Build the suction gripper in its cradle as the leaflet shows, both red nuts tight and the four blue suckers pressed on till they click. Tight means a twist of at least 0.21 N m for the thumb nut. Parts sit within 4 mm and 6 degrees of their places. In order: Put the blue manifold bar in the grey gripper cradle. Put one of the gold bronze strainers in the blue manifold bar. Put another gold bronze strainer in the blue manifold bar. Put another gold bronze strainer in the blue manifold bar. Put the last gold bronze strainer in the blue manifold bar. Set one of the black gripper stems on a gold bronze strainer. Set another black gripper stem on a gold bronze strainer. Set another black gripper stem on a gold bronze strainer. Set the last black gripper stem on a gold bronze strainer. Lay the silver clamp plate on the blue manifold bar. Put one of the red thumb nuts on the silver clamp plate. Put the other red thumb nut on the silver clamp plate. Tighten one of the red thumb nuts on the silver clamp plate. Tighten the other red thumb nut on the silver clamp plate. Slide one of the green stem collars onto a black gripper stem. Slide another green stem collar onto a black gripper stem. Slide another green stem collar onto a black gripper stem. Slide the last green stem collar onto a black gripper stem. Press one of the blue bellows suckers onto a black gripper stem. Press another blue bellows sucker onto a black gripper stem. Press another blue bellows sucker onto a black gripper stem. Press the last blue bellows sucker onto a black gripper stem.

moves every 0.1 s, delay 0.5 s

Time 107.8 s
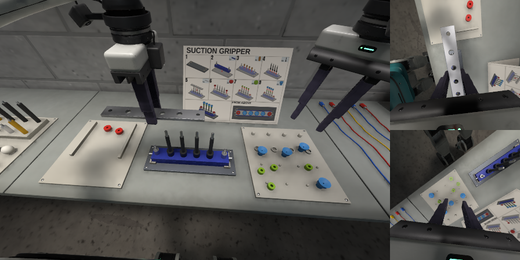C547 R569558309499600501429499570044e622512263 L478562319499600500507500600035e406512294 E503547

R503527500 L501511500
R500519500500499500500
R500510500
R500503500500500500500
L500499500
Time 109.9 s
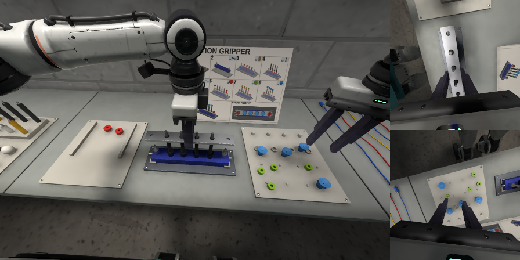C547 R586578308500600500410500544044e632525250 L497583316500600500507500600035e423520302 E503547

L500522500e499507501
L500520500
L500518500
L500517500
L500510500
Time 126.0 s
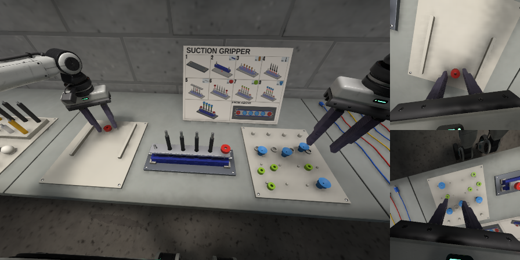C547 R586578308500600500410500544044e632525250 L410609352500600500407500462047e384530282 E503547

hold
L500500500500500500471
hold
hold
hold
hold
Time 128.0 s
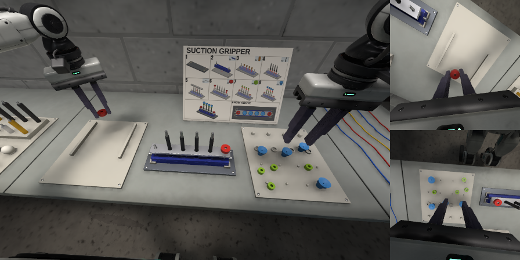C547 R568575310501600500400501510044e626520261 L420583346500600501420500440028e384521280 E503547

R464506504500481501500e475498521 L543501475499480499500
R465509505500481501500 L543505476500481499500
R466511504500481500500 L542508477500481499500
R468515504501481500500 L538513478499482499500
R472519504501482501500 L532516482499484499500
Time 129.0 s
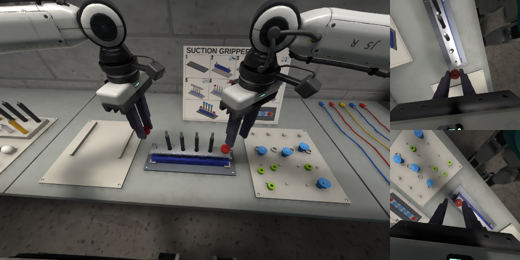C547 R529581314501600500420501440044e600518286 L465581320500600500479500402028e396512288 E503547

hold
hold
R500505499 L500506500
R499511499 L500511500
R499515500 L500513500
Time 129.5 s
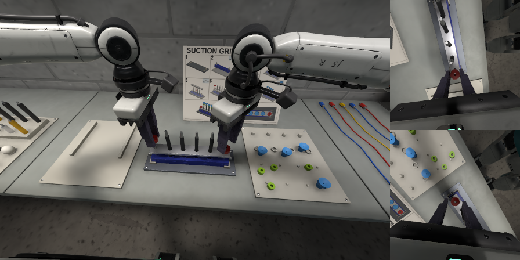C547 R525588315501600500428500431044e595522290 L469586318500600500488500401028e399513290 E503547

R500514500 L500512500
R500508500 L500511500
R500502500 L500510501
R500500500 L500506501
hold
hold
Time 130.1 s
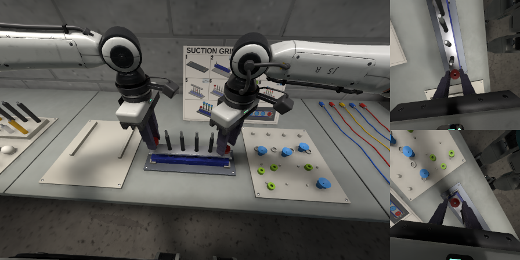C547 R525592315501600500428500431044e595524290 L469590318500600500488500401028e399515291 E503547

R500500500500500500460
R500500500500500500460
R500500501500500500460
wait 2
R500500500500500500471
hold
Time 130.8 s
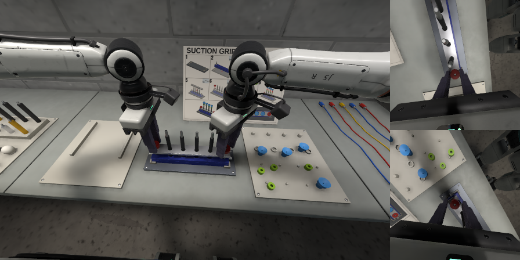C547 R525594314501600500428500431044e596526290 L469594318500600500487500401028e399516292 E503547

hold
R500500500500513500500 L500502501500513500500
R500501500500535500500e501495499 L500502501500535500500
R500501500500550500500 L500502501500550500500
R500501500501554500500 L500502501500555500500e500505501
R500501500501555500500 L501502501500555500500
R500501500500555500500 L501502501500555500500
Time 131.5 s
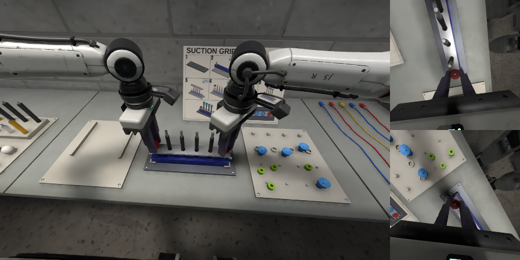C547 R525594315501600500428500431028e596526290 L469594318500600500487500401028e399516291 E503547

R500501500500555500500e500493499 L501502501500556500500e500504501
R500501500500555500500 L501502501500556500500
R500501500500555500500 L501502501500556500500
R501501500500555500500 L501502501500556500500e500504501
R501501500500555500500 L501502501500556500500
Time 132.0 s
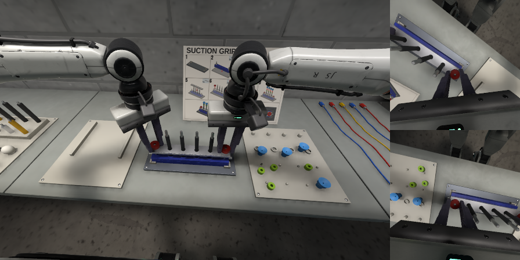C547 R525594315500600500401500511028e596523290 L469594318500600500417500445028e399519292 E503547

R501501500500555500500e499493499 L501502501500555500500
R500501500500555500500 L501502501500555500500
R501501500500555500500 L501502501500556500500
R501501500500555500500 L501502501500556500500e501503501
R501501500500555500500 L501502500500556500500
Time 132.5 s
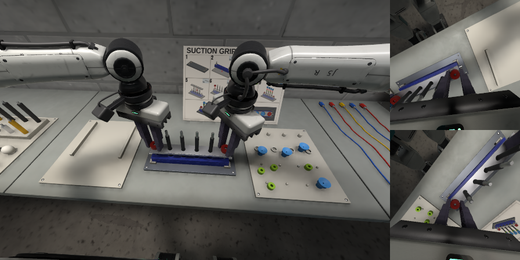C547 R525594315500600500459500591028e595521289 L469594318500600500411500545028e398521292 E503547

R500501500500555500500e499491498 L501502500500556500500
R500501500500555500500 L501502500500556500500
R500502500500555500500 L501502500500556500500e501503501
R500502500500555500500 L501502500500556500500
R500502500500555499500 L501502500500556500500
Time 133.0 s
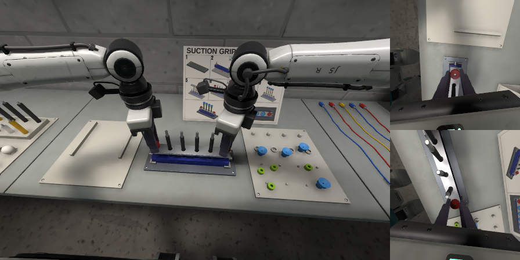C547 R525594315500600500559500581028e595518289 L469594318500600500494500600028e398524292 E503547

R500502500500555499500 L501502500500556500500e501503501
R500502500500555500500 L501502500500556500500
R500502500500555500500e496489498 L501502500500556500500
R500502500500555499500 L501502499500555500500
R500502500500555500500 L501502499500555500500e500501500
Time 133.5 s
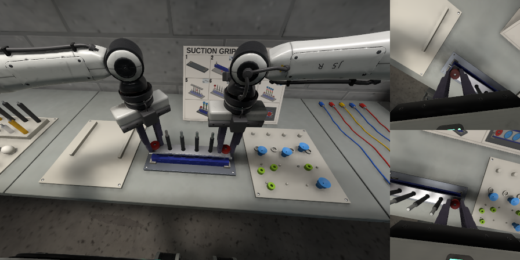C547 R525594315500600500599500490028e594513288 L469594319500600500583500555028e398526293 E503547

R500502500500543500510 L500502500499544500510
R500502500500520500509 L500502500499522500508
R500502500500505500500
hold
hold
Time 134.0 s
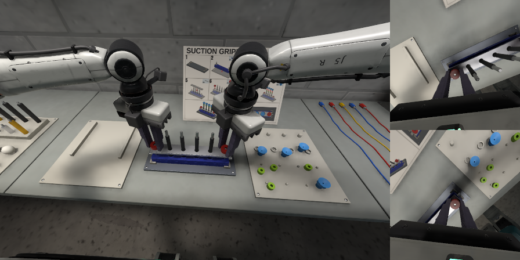C547 R525594315500600500541500409028e592508287 L469594319500600500590500456028e398528293 E503547

hold
hold
hold
R500500500500477500500 L500500500500477500500
R500500500500453500500 L500500500500453500500
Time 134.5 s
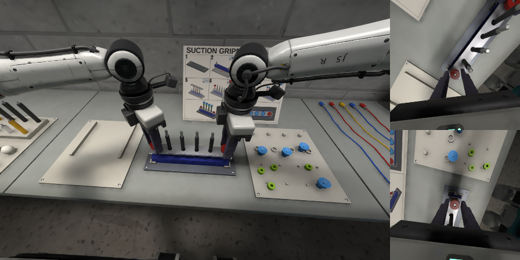C547 R525594314500600500503500400037e592507286 L469594318500600500565500424036e398528293 E503547

R500500500500445500500 L500500500500445500500e499496499
R500500500500445500500 L500500500500445500500
R500500500500445500500 L500500500500445500500
R500500500500445500500e501506502 L500500500500445501500e501496500
R500500501500445500500 L500500500500445501500
R500500500500445500500 L500500500500445500500
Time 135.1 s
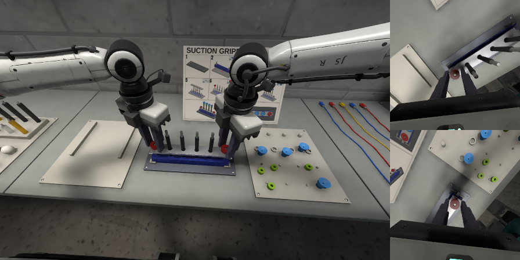C547 R525594314500600500546500411037e593509287 L469594318500600499592500461036e398528293 E503547

R500500500500445500500 L500500500500445500500e500495499
R500500500500445500500 L500500500500445500500
R500500500500446500500 L500500500500445500500
R500500500500446500500e501504501 L500500500500445500500
R500500500500445500500 L500500500500445500500
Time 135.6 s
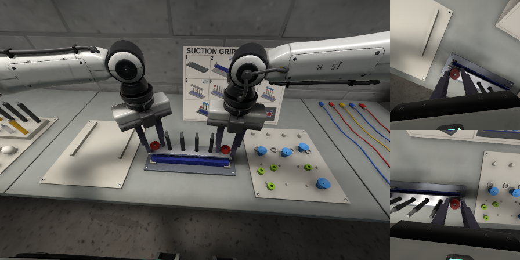C547 R525595315500600500600500496037e594513288 L469595318500600500580500560036e398526293 E503547

R500500500500445500500 L500499500500446500500e502495500
R500501500500445500500 L500500500500446500500
R500500500500445500500 L500500500500445500500
R500500500500445500500e500503501 L500500500499445500500e501494499
R500500500499445500500 L500500500499445500500
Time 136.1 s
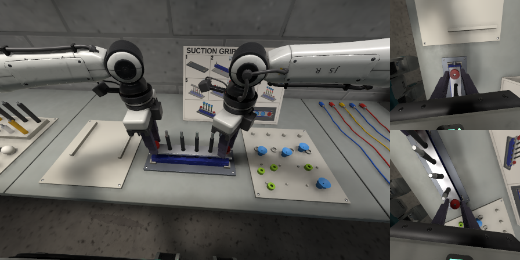C547 R525594315500600500554500584037e595518289 L469595318500600500488500599036e398524292 E503547

R500500500500445500500 L500500500500445500500
R500500500500445500500 L500500500500445500500
R500500500500445499500 L499500500500445500500e499493498
R500500500500445499500 L500500500500445500500
R500500500500445500500 L500499499500445500500
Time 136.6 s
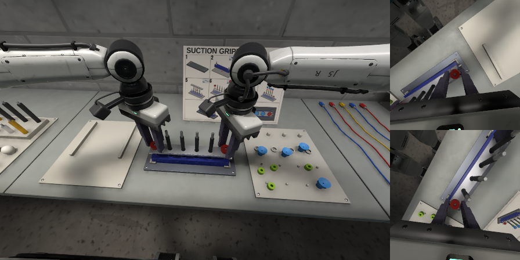C547 R525594315500600500454500589037e596521289 L469594318500600500408500540036e398522292 E503547

R500500500500445500500e501503500 L500500500500445500500
R500500500500445500500 L500500500500445500500
R500500500500449500500 L500500500500449500500e501493499
R500500500500468499500 L500500500500468500500
L500500500500489500500
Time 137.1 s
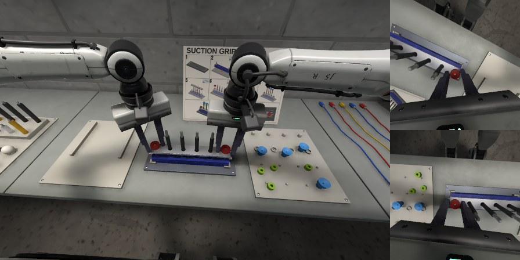C547 R525594315500600500400500505037e596524290 L469594318500600500419500441036e399519292 E503547

R500500500500499500500
R500500500500500500463 L500500500500500500463
hold
hold
hold
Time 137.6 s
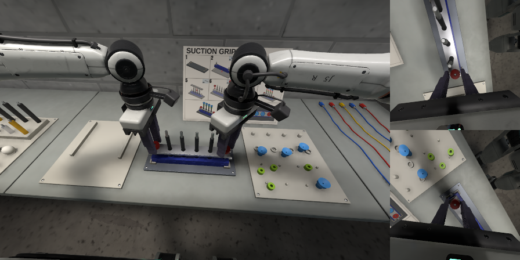C547 R525594315500600500428501431037e596526290 L469594318500600500487500401036e399517292 E503547

hold
hold
hold
hold
R500500500500523500500 L500500500500524500500
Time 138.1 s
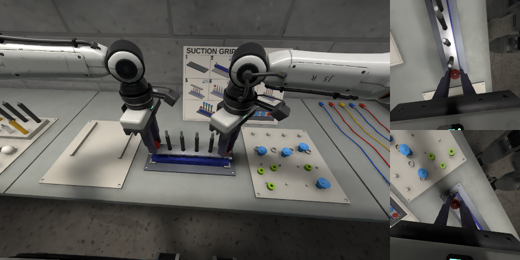C547 R525594315501600500428501431029e596526290 L469594318500600500488500401028e399517292 E503547

R500500500500547500500e500494499 L500500500500547500500
R500500500500555500500 L500500500500554500500
R500500500500555500500 L500500500500554500500e499503500
R500500500500555500500 L500500500500555500500
R500500500501555500500 L500500500500555500500
R500500500501555500500 L500500500500555500500e500504501
R500500500500555500500 L500500500500555500500
R500501500500555500500e500494499 L500501500500555500500
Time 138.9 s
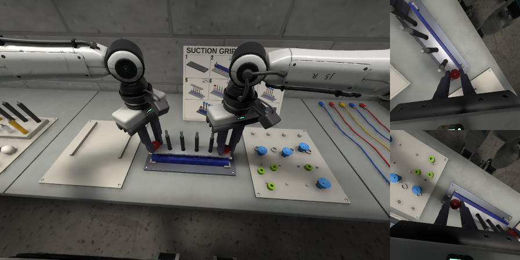C547 R525594314501600500402501479029e596524290 L469594318500600500437500422028e399519292 E503547

R500501500501555500500 L500501500499555500500
R500501500501555500500 L500501500499555500500e499502500
R500501500501555500500 L500501500500555500500
R500501500501555500500 L500501500500555500500
R500501500501555500500e500492498 L500501500500555500500
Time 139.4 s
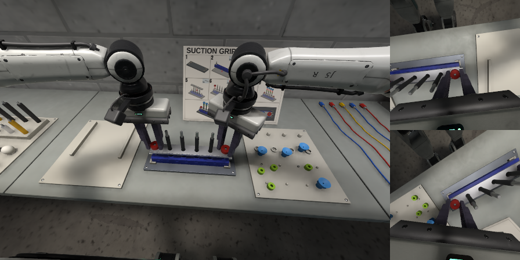C547 R525594315500600500433501574029e595522290 L469594318500600500401500515028e398521292 E503547

R500501500501555500500 L500501500500556500500
R500501500501555500500 L500501500500556500500e499503500
R500501500501555500500 L500501500499555500500
R500501500500555499500 L500501500500555500500
R500501500500555499500e497491499 L500501500500555500500e500502500
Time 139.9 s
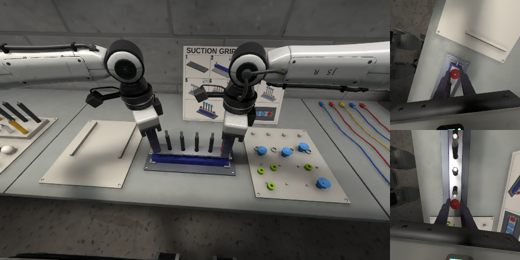C547 R525594315500600500531500595029e595519289 L469594318500600500463500593028e398523292 E503547

R500501500500555500500 L500501500500555500500
R500501500500555500500 L500501500500555500500
R500501500500555499500 L500501500500555500500e500501500
R500501500500555499500 L500501500500555500500
R500501500500555500500e496489498 L500501500500555500500
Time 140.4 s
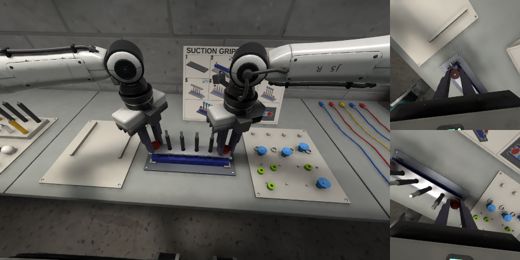C547 R525594315500600500598500521029e594516289 L469594318500600500563500578028e398526293 E503547

R500501500500555500500 L500501500500555500500
R500501500500551499510 L500501500500551500510
R500501500500532500508 L500501500500532500509
R500501500500511500500 L500501500500511500500
hold
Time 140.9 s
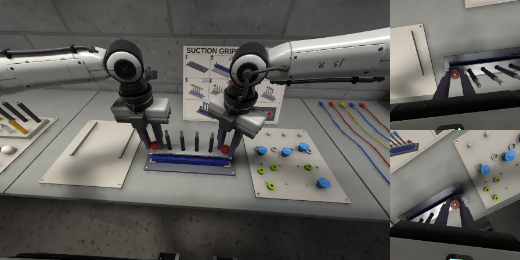C547 R525594315500600500567500426029e593511288 L469594318500600500599500485028e398527293 E503547

hold
L500500500
R500500500500500500500 L500500500500500500500
hold
hold
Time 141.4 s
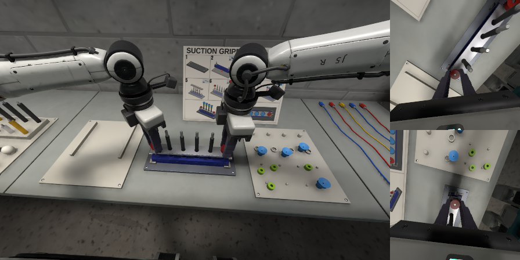C547 R525595314500600500503500400037e592507287 L469595318500600500565500424038e398529293 E503547

R500500500500477500500 L500500500500477500500e501496500
R500500500500453500500 L500500500500453500500
R500500500500445500500 L500500500500445500500
R500500501500445500500 L500500500500445500500e501496500
R500500500500445500500 L500500500500445500500
R500500500500445500500 L500499500500445500500
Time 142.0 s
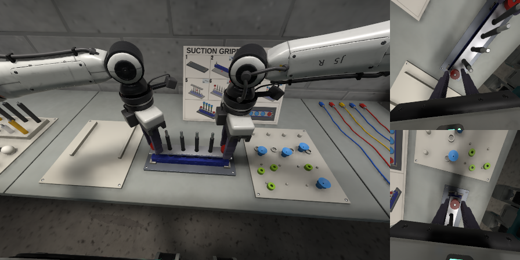C547 R525595314500600500508500400037e592507287 L469595318500600500569500427037e398529293 E503547

R500500500500445500500e501505501 L500500500500445500500e501496500
R500500500500446500500 L500500500500445500500
R500500500500445500500 L500500500500445500500
R500500500500445500500 L500500500500445500500e501497500
R500500500500445500500 L500500500500445500500
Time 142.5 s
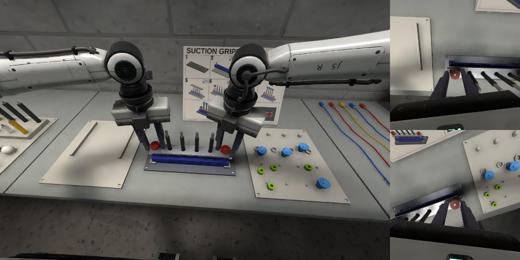C547 R525595315500600500590500456037e594513288 L469595318500600500598500522037e398527293 E503547

R500500499500445500500 L500500500500445500500e502494500
R500500500500445500500 L500500500499445500500
R500500500500445500500 L500499500499445500500
R500500500499445500500e500504501 L500500500500445500500
R500500500500445500500 L500500500500446500500
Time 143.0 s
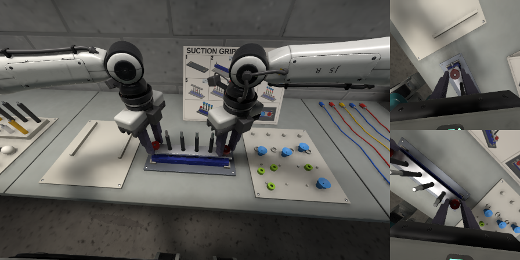C547 R525595315500600500583500555037e595516289 L469595318500600500530500596037e398525292 E503547

R500500500500445500500 L500500500500446500500e500495499
R500500500500445499500 L500500500500445500500
R500500501500445499500 L500500500500445500500e503493500
R500500500500445500500 L500500500500445500500
R500500500499445500500 L500499500500445500500
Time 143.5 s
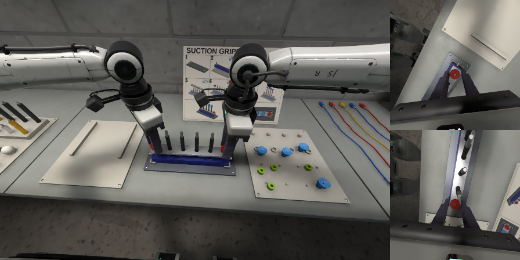C547 R525595315500600500494500600037e595520289 L469595318500600500432500574037e398523292 E503547

R500500500499445500500e501502500 L500500500500445500500
R499500500500445500500 L500500500500445500500e501494499
R500500500500445500500 L500500500500445500500
R500500500500445500500 L500500500500445500500
R500500500500449500500 L500500500500449499500e501495499
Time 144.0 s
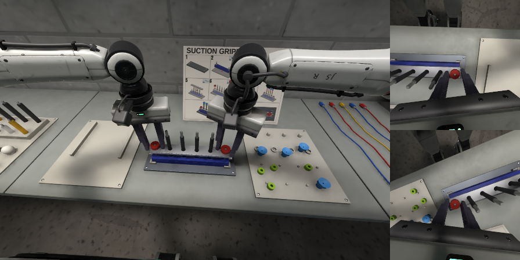C547 R525595314500600500410500545037e596523290 L469595318500600500402500479037e399520292 E503547

R500500500500469500500 L500500500500468499500
R500500500500489500500 L500499500500489500500
R500500500 L500500500
R500500500500500500463 L500500500500500500463
hold
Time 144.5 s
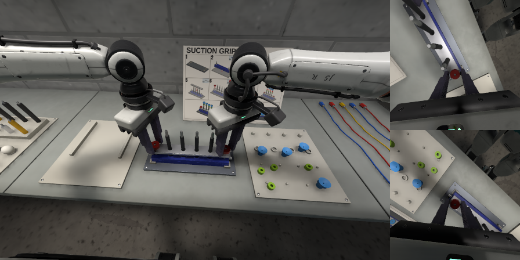C547 R525594315500600500416500445037e596525290 L469595318500600500469500405037e399518292 E503547

hold
hold
hold
hold
hold
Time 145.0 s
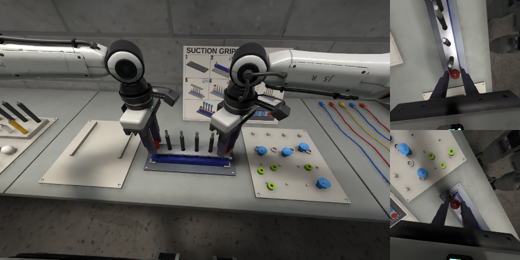C547 R525594315500600500428500431037e596526290 L469595318500600500488500401037e399517292 E503547

hold
hold
hold
hold
hold
R500500500500524500500 L500500500500523500500
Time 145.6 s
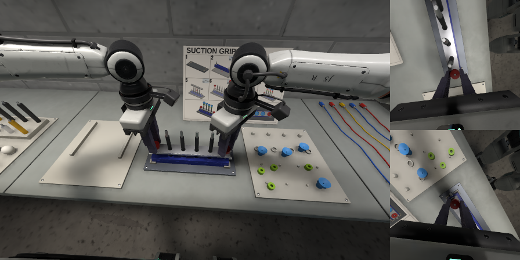C547 R525594315500600500428500431028e596526290 L469595318500600500488500401028e399517291 E503547

R500500500500547500500 L500500500500547500500
R500500500500554500500e499493499 L500500500500555500500e499504501
R500500500500555500500 L500500500500555500500
R500500500500555500500 L500500500500555500500
R500500500500555500500 L500500500500555500500e499503500
R500500500500555500500 L500500500500555500500
R500500500500555500500 L500501500500555500500
R500500500500555499500e498492499 L500501500500555500500e499504501
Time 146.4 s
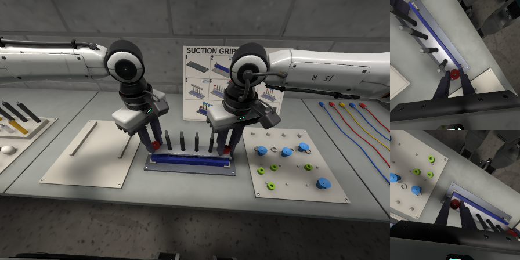C547 R525595314500600500402500479028e596525290 L469595318500600500437500422028e399519292 E503547

R500500500500555499500 L500501500500555500500
R500501500500555500500 L500501500500555500500
R500501500500555500500 L500501500500555500500e499503500
R500501500500555500500 L500501500500555500500
R500501500500555500500e498492499 L500501500500555500500
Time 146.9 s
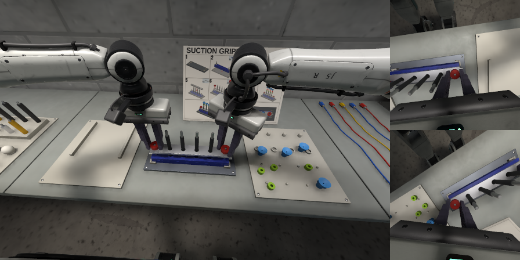C547 R525594315500600500433500574028e596523289 L469595318500600500401500516028e398522292 E503547

R500501500500555500500 L500501500500555500500
R500501500501555500500 L500501500500555500500e499503500
R500501500500555500500 L500501500500555500500
R500501500500555500500 L500501500500555500500
R500501500500555500500 L500501500500555500500e499503500
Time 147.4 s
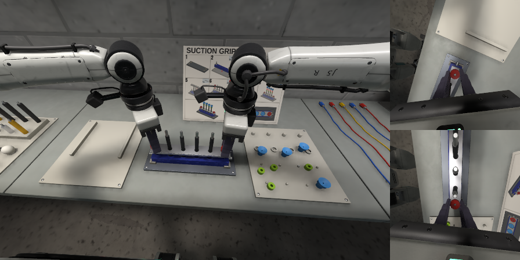C547 R525595315500600500531500595028e595519289 L469595318500600500464500593028e398523293 E503547

R500501500500555500500 L500501500500555500500
R500501500500555500500 L500501500500555500500
R500501500500555500500e496490498 L500501500500555500500e501502501
R500501500500555500500 L500501500500555500500
R500501500500555500500 L500502500500555500500
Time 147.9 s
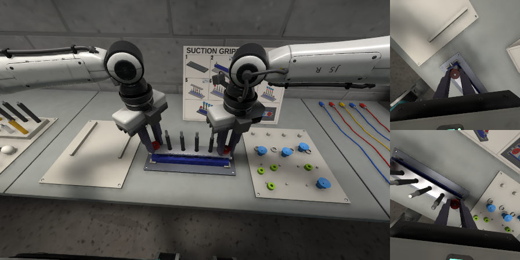C547 R525595315500600500598500521028e595516289 L469595318500600500563500578028e398526293 E503547

R500501500500555500500 L500502500500555500500e500501500
R500501500500552500510 L500502500500551500510
R500501500500532500509 L500502500500532500509
R500501500500511500500 L500502500500512500500
hold
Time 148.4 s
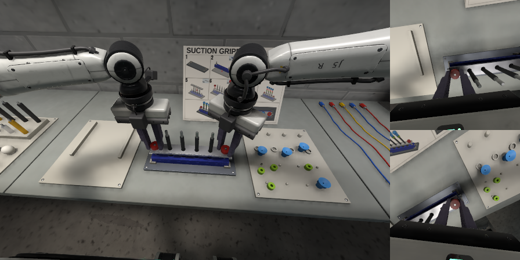C547 R525595315500600500567500426028e593511288 L469595318500600500599500485028e398527293 E503547

hold
hold
L500499501
hold
hold
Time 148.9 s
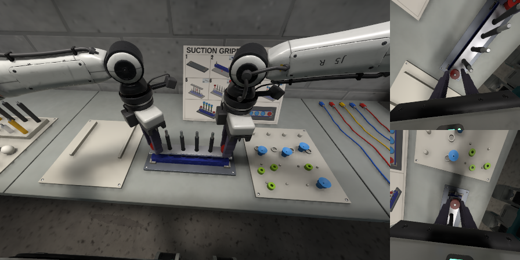C547 R525594315500600500503500400035e592508287 L469595318500600500565500424037e398528293 E503547

hold
R500500500500477500500 L500500500500476500500
R500500500500454500500 L500500500500453500500
R500500500500446500500e502506502 L500500500500446500500e501495500
R500500500500445499500 L500500500500445500500
R500500500500444500500 L500500499500445500500
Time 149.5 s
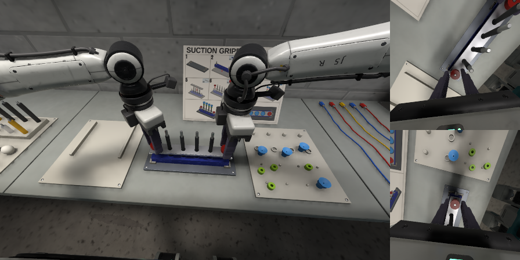C547 R525595315500600500503500400037e592508287 L469595318500600500565500424037e398528293 E503547

R500500500500445500500 L500501499500445500500e501497500
R500500501500445500500 L500500500500445500500
R500500500500445500500 L500499500500445500500
R500500500500445500500 L500500501499445500500e501496500
R500500500500445500500e500504501 L500500501499445500500
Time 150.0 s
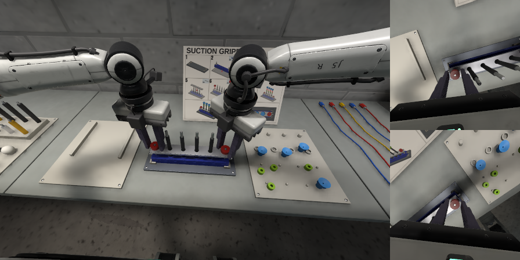C547 R525595314500600500571500430037e593512288 L469595319500600500600500491037e398527293 E503547

R500500500500445500500 L500500500500445500500
R500500500500445500500 L500500499500445500500
R500500500500445500500 L500500500500445500500
R500500500499445500500 L500499500500445500500e502494500
R500500500499445500500 L500499500500445500500
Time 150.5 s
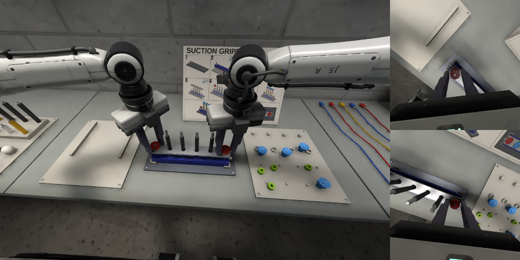C547 R525595315500600500596500527037e594516289 L469595318500600500558500582037e398525293 E503547

R500500500500445500500 L500500500499445500500
R500501500500445500500e501503500 L500501500499445500500e501496500
R500500500500445500500 L500500500500445500500
R500499500500445500500 L500499500500445500500
R500500500500445500500 L500500500500445500500e500495499
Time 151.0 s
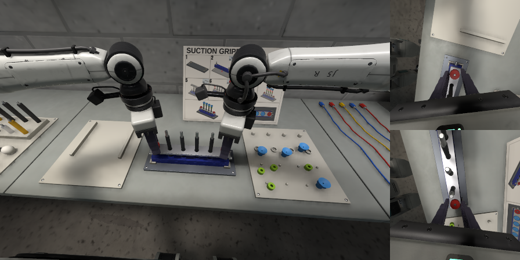C547 R525595314500600500525500597037e595520289 L469595318500600500458500591037e398524292 E503547

R500501500500446500500 L500500500500445500500
R500500500500445499500 L500500499500446500500
R500500500500445499500e499501501 L500500500500445500500e501494499
R500500500500445500500 L500500500500445500500
R500499500499445500500 L500500500500445500500
